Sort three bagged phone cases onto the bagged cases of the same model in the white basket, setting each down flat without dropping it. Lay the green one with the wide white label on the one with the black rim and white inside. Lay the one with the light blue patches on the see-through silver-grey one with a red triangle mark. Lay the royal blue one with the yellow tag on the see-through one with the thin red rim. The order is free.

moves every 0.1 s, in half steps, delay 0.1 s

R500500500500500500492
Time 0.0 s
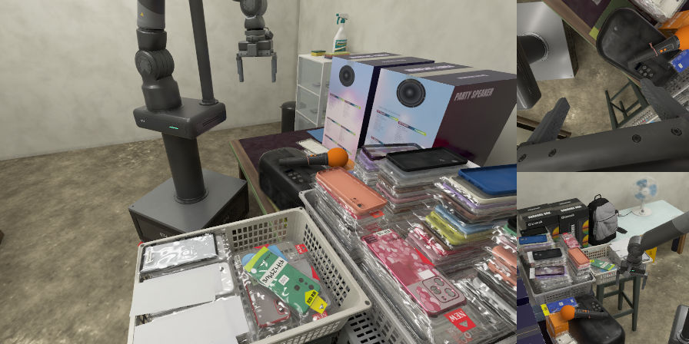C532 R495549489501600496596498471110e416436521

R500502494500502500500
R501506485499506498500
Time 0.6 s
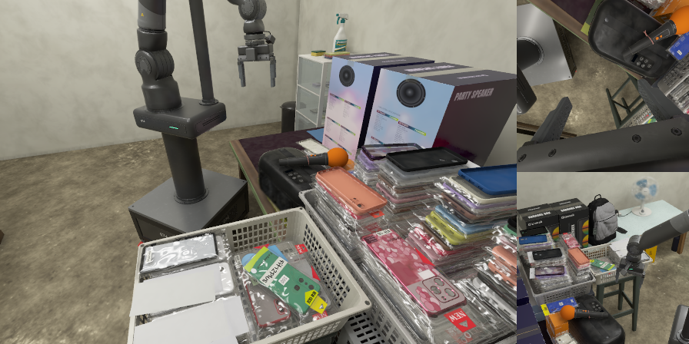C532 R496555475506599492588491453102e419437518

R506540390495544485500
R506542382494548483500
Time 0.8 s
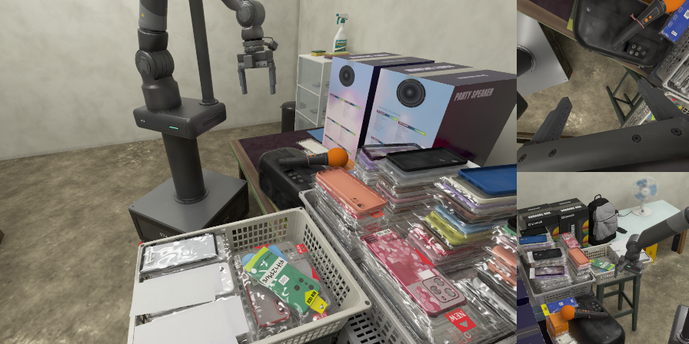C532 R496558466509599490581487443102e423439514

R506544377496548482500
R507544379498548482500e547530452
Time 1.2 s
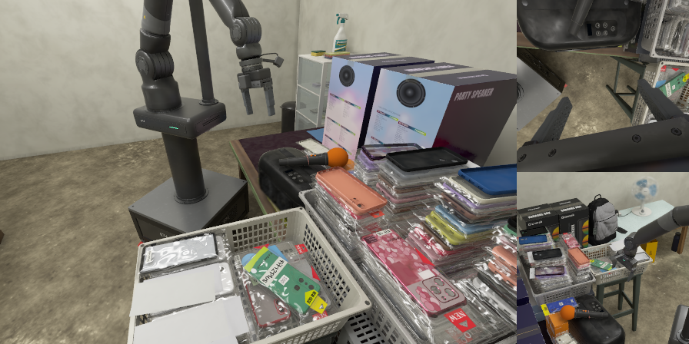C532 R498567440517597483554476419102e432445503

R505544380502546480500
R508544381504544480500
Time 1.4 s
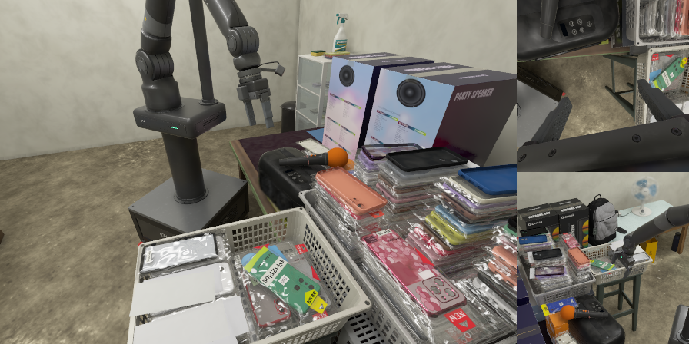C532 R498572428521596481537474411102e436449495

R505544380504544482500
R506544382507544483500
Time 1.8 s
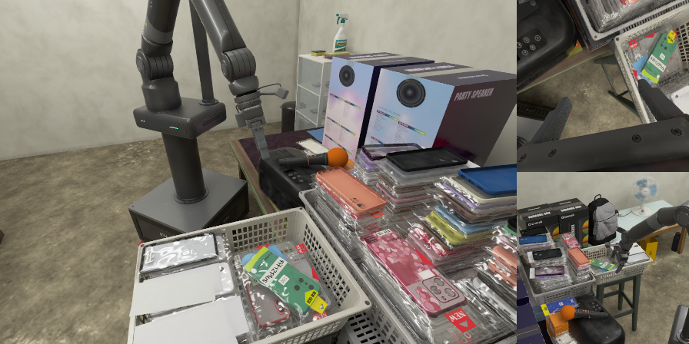C532 R499582402526594478503476403102e441462478

R506544382511546482500
R506544382512546481500
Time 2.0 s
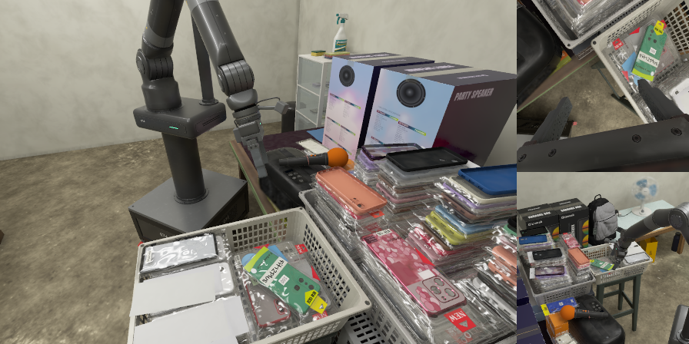C532 R500587389528593477485480403102e443469470

R506544384512546481500
R506544384513548483500
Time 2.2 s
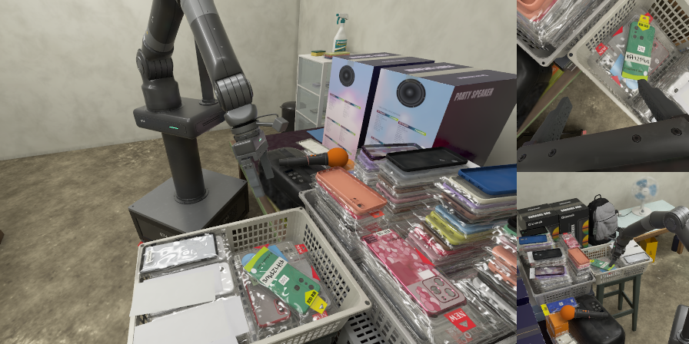C532 R500592376530592476467487407102e444479462

R509546391511544483500
R512552401512538485500
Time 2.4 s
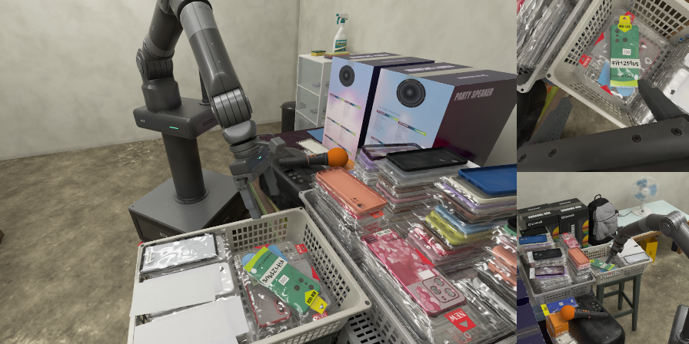C532 R501598362531592475448495415102e446489455

R512556420509532489500
R516558444506522492500
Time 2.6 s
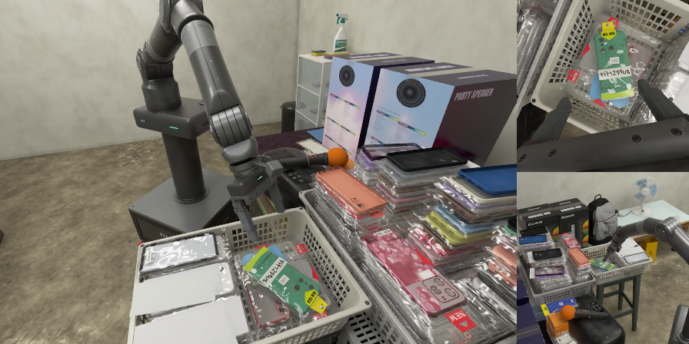C532 R502603355532592475440499420102e447501450

R514546466502512493500
R509532482
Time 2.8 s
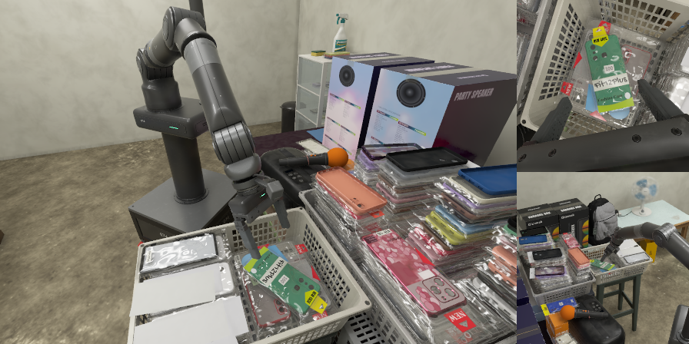C532 R503609351532591475436501423102e447509447

R508516493
R504508499500500500500
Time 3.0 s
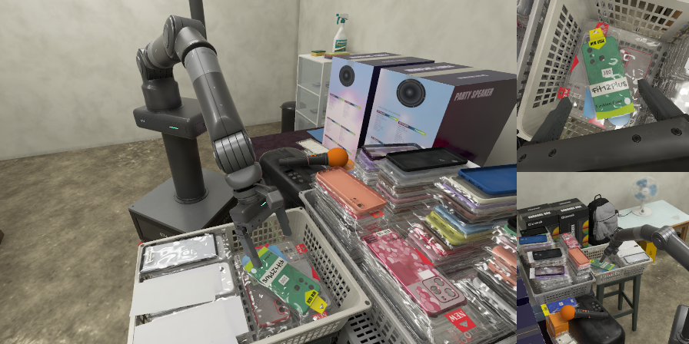C532 R504611350533591474436502423102e447511446

hold
hold
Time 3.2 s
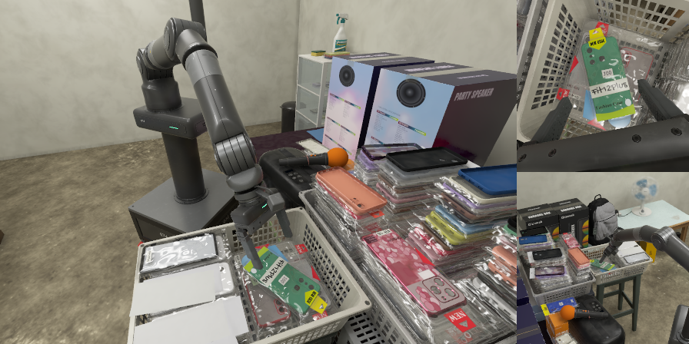C532 R504611350533591474436502423102e447512446

hold
R503504497
R507512491502500499500
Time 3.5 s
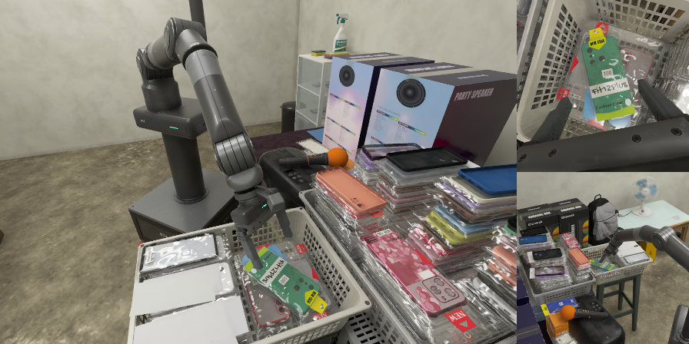C532 R504611349533591474436502423102e447512446

R512526485503500497500
R516536480503498497500
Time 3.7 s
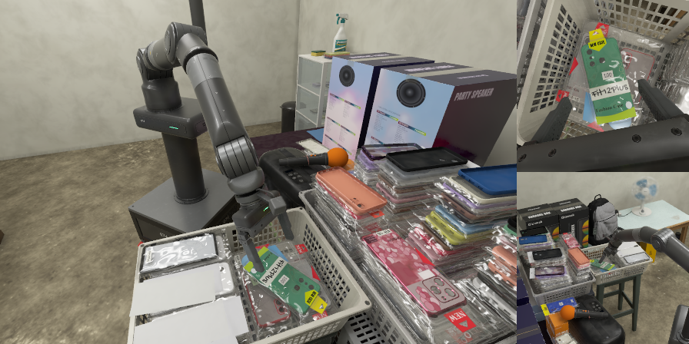C532 R505613348534591476436503423102e447517445

R517542477503498497500
R518542479502500495500
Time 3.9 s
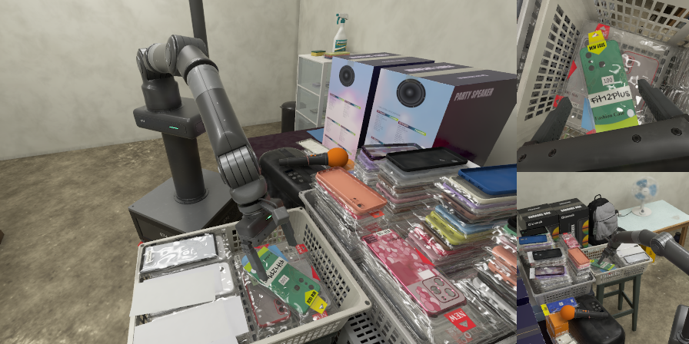C532 R507618345535591477437505423102e447526443

R514540487
R508536493501500497476
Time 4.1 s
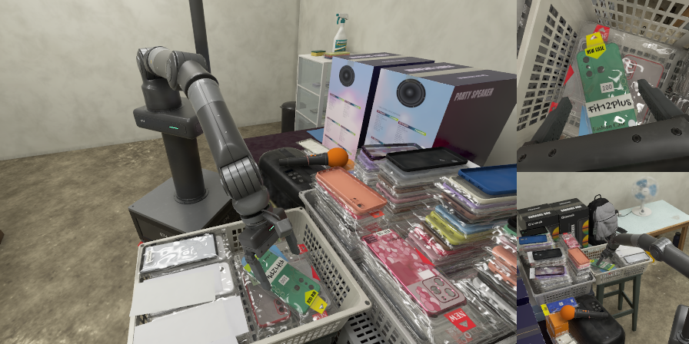C532 R509623344536591478436506423102e446534441

R503524497
R501512497
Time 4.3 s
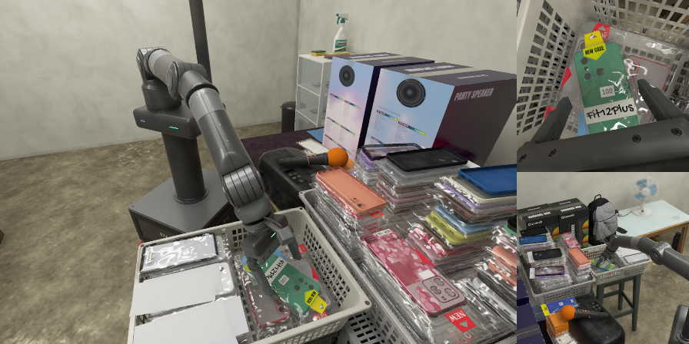C532 R509626343536590478436507423102e445539441

R502502499
R500502500
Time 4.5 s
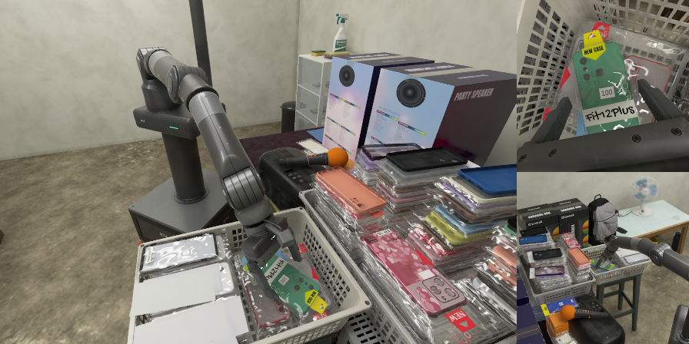C532 R509626343536590478436507423094e445540441

hold
hold
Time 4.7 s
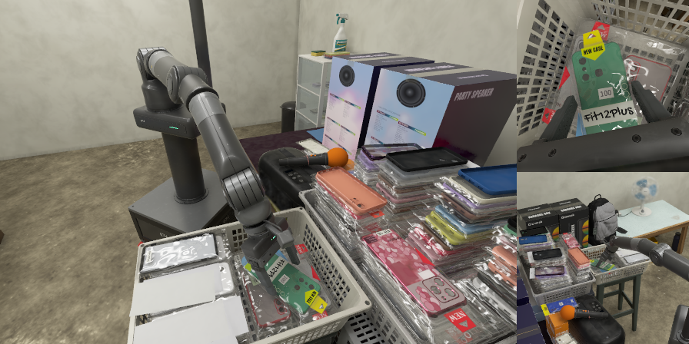C532 R509626343537590478436507423082e445540441

hold
hold
R500490500500500500494
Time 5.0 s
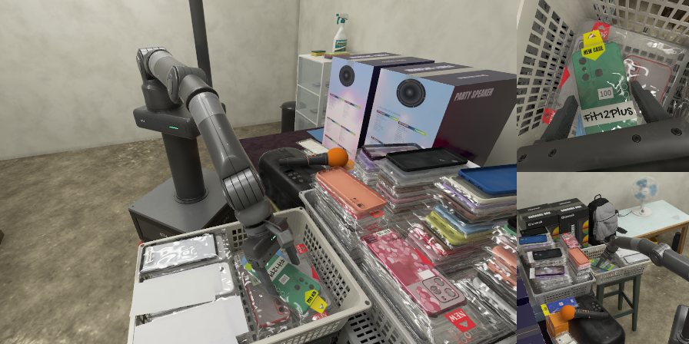C532 R509626343537590478436507423082e445540441

R500478500
R500458500498498501500
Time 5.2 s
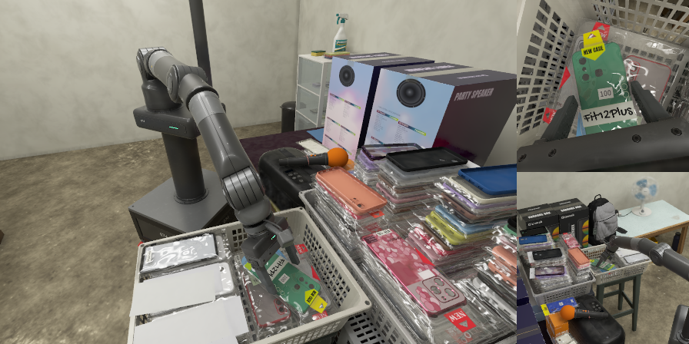C532 R509624343537590478436507423082e445538441

R498442501
R494422500494494500500e506414511
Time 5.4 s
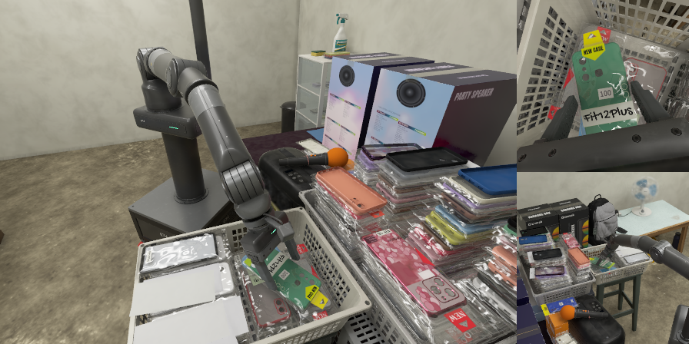C532 R509618343537590477437506423082e445532441

R486414503490490497500e498398513
R476416504488484496500
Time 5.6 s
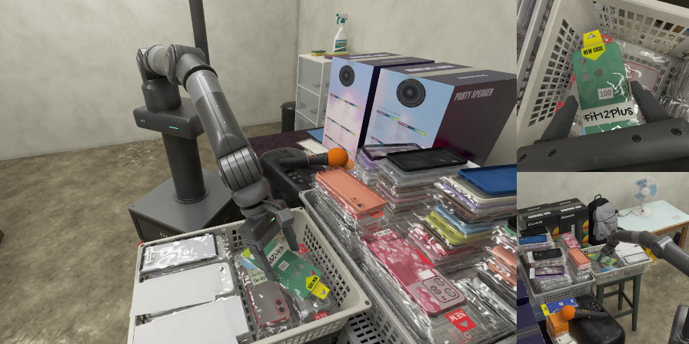C532 R508609343538589475440504420082e446521443

R462430507489478498500
R442452510493470498500
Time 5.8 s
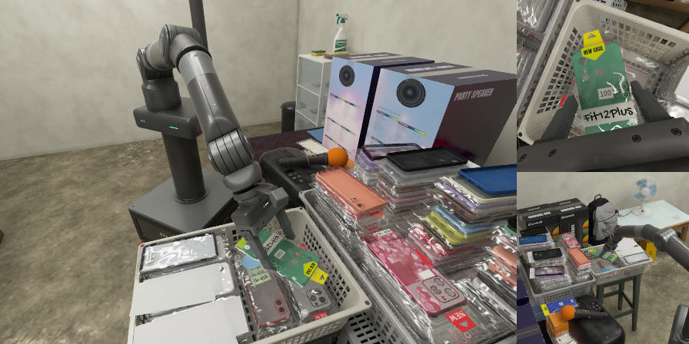C532 R504601344542587474447501415082e442510443

R422474512497462499500
R403490514500456500500
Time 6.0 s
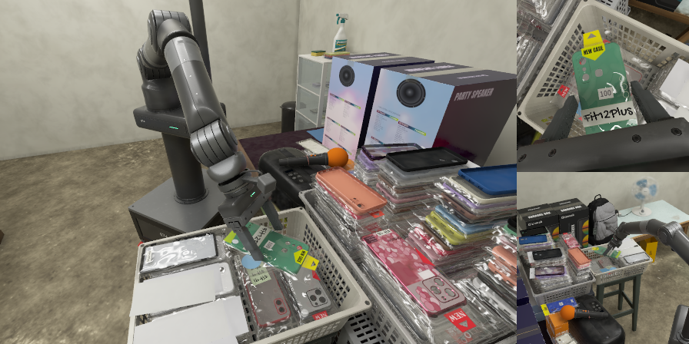C532 R496598345545587479459499409082e434504441

R394496518503452501500
R388500518503448501500
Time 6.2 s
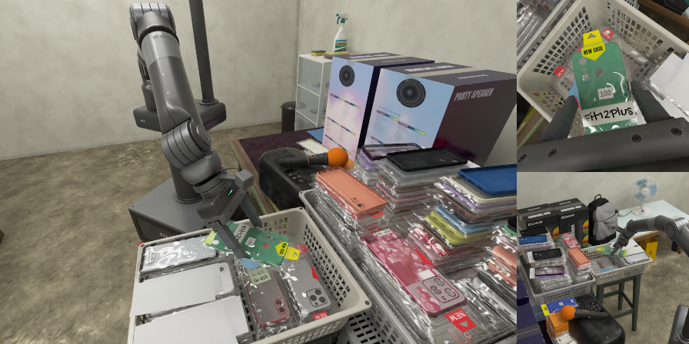C532 R485598347548587487475500403082e425501438

R388498518501448502500e425496479
R390500517501452502500e435500482
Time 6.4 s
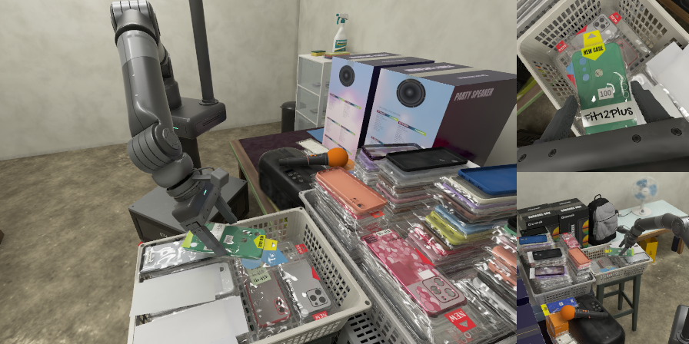C532 R473597349549587497494500400082e416500436

R398504516501456502500e444508484
R413514511502464499500e452516485
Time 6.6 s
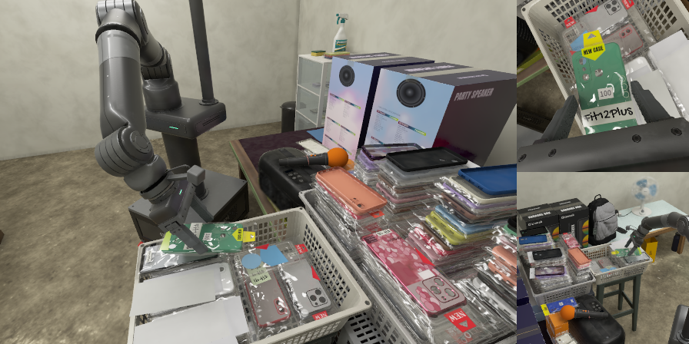C532 R462598351549587505511500401082e410500434

R432518506502474499500
R454516503501486502500
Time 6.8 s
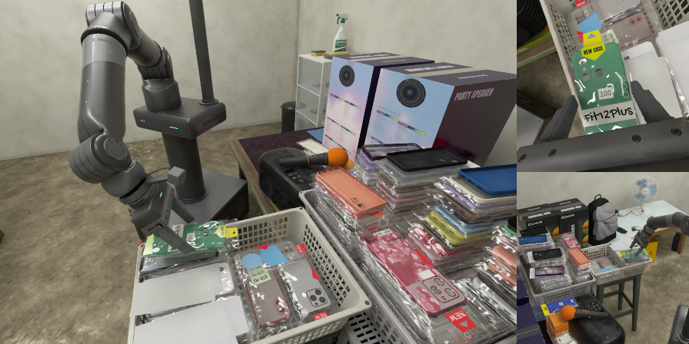C532 R455600352549587511521500402082e406503433

R473510501501492502500
R487506500500496500500
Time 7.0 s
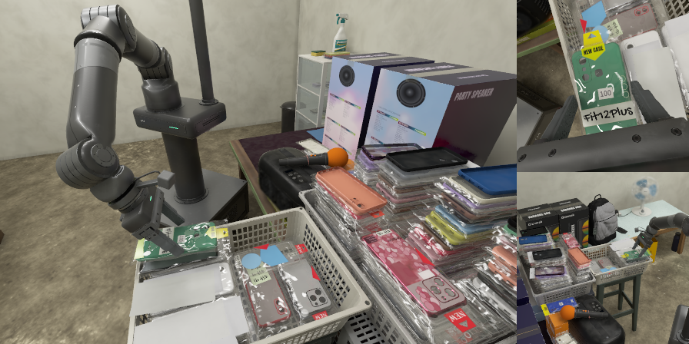C532 R451601352548587513525500403082e405504432

hold
hold
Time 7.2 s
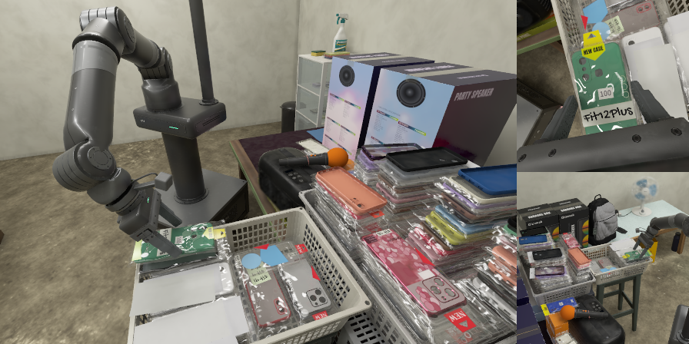C532 R451601352548587512525500403082e404504432

hold
R500506500
R500512500
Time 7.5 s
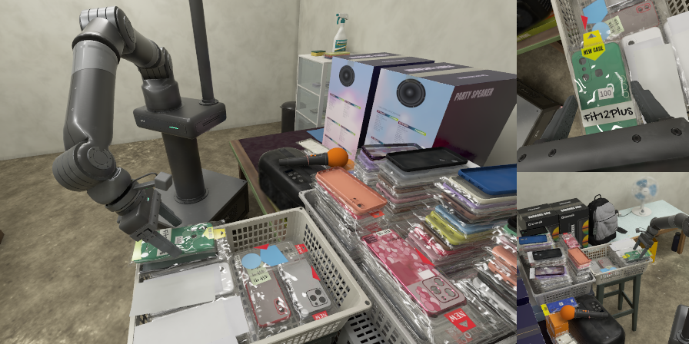C532 R451602352548587512525500403082e404504432

R500518500
R500518500
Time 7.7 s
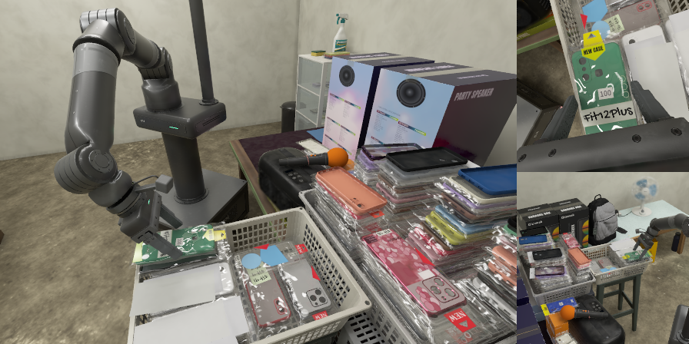C532 R451603352548587512525500403082e404506432

R500516500
R500512500500500500514
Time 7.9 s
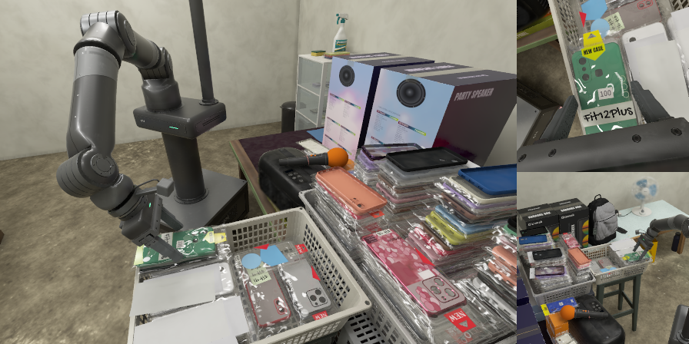C532 R451605352548587512525500403082e404507431

R500508500
hold
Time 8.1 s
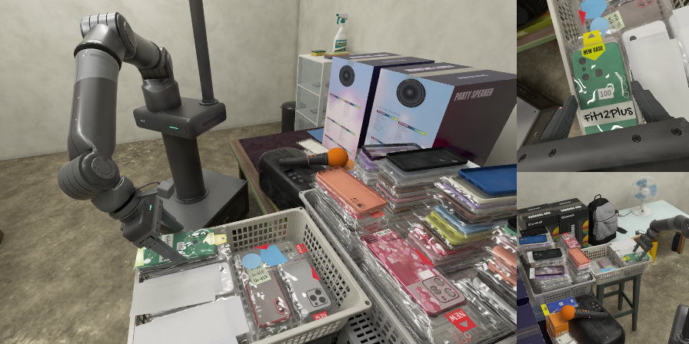C532 R451606352548587513525500403082e404507431

hold
hold
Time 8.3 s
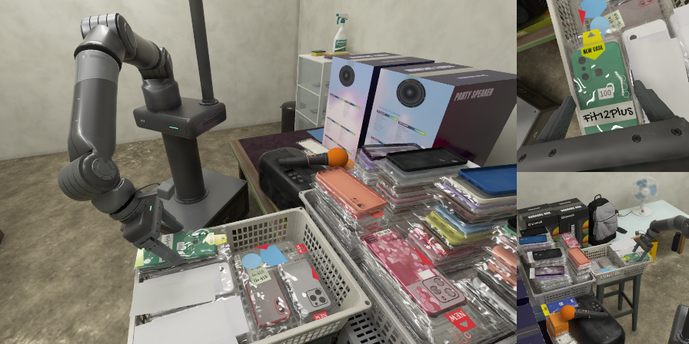C532 R451606352548587513525500403096e404508431

hold
hold
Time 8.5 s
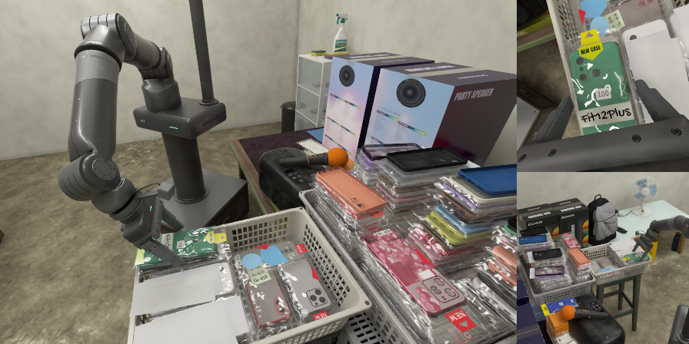C532 R451606352548587513525500403096e404508431

hold
R504490501
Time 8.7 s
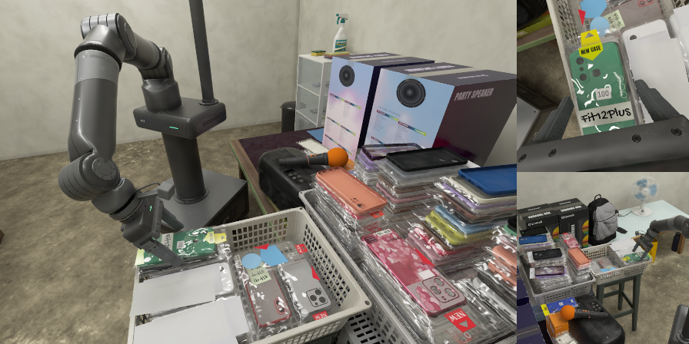C532 R451606352548587513525500403096e404507431

R510480503
R523466505499500503500
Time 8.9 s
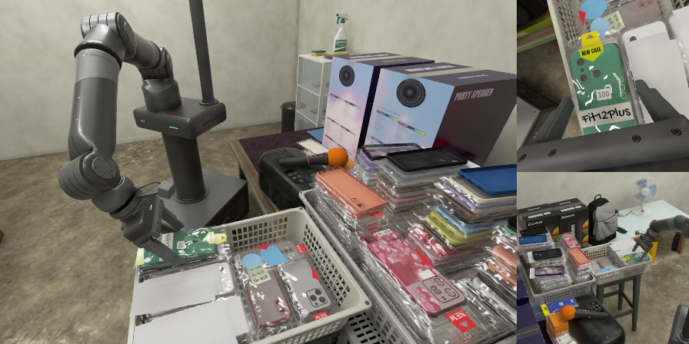C532 R452604352548587512525500403096e404506432

R536462507498500505497
R556470510496498512500
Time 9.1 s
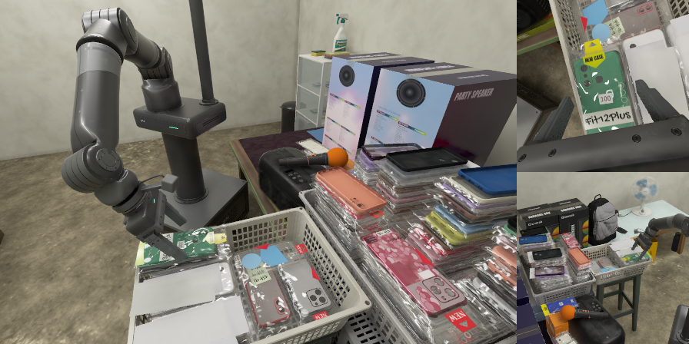C532 R456600353546588512525500403096e407503433

R573488511496496518500
R592498510494496525500
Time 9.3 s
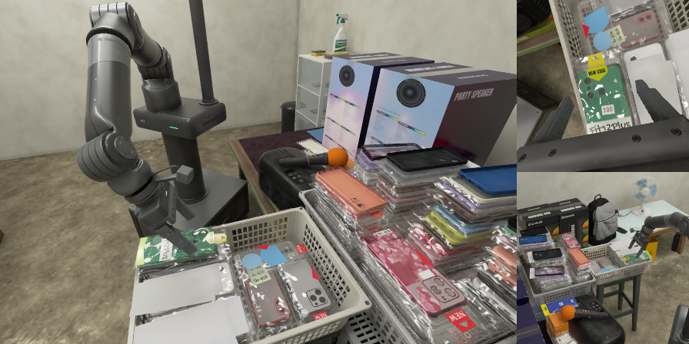C532 R463599354540591511526500403094e414502435

R601506512493496528500
R602520513491496524500
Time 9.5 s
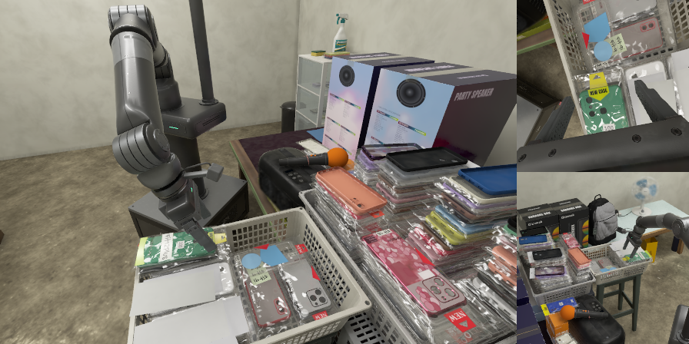C532 R474599355531595509527500404093e424505437

R590536515494498519500
R570544514496498512500
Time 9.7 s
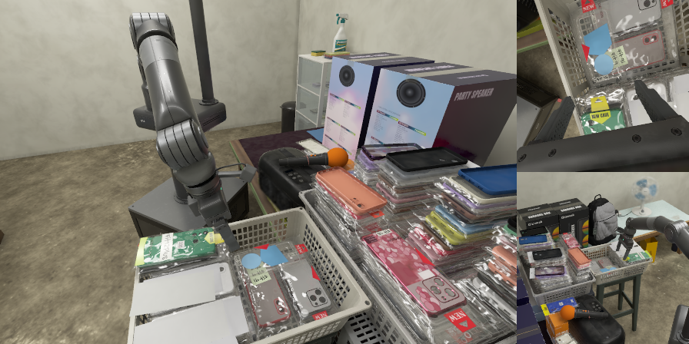C532 R484603357523597507528500404093e433510439

R553546511
R532536508
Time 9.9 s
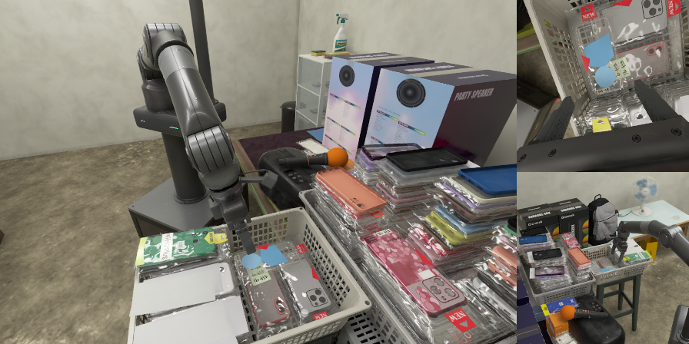C532 R490608358521598507529500404093e437515439

R519524506
R509510501
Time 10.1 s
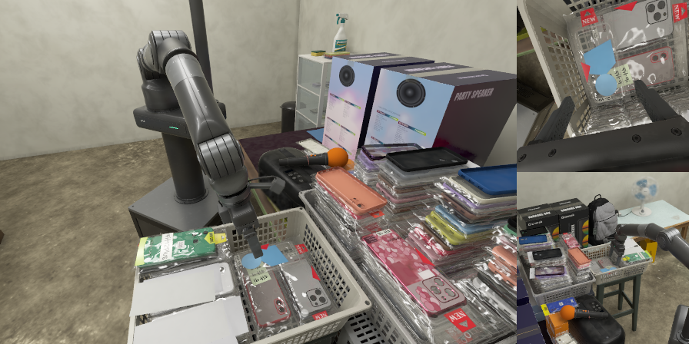C532 R492611359521598507529500404093e438518439

hold
hold
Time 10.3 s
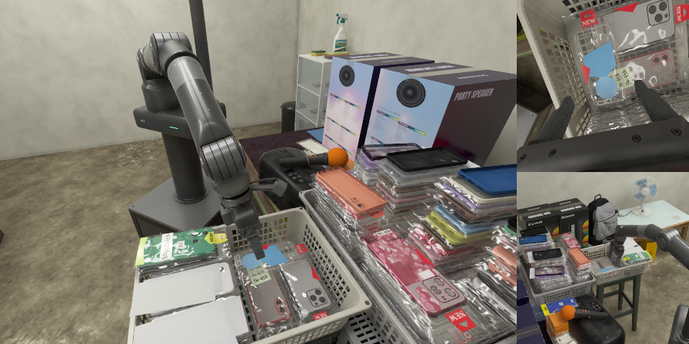C532 R492611358521598506529500404093e438518439

hold
R498506501
R496516499
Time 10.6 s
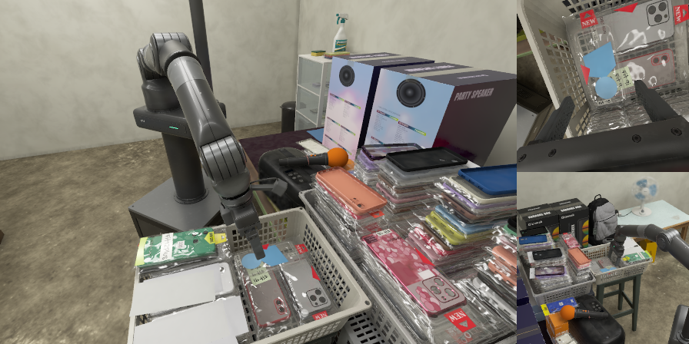C532 R492612359521598506529500404093e438519439

R493532498
R490542497
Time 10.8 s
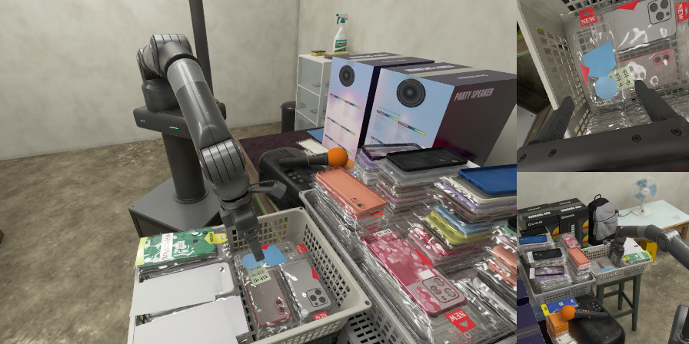C532 R491615358521598506529500404093e438521439

R490548497
R492548496
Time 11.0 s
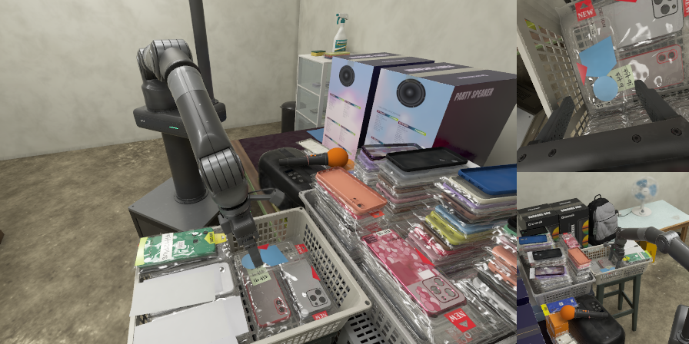C532 R490620358521598507529500404093e438524438

R497546499
R500538500500500500484
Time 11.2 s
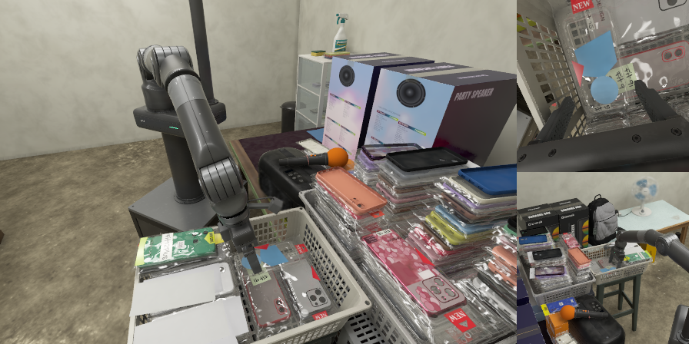C532 R490625358521598507529500404093e437528437

R502522499
R500512500
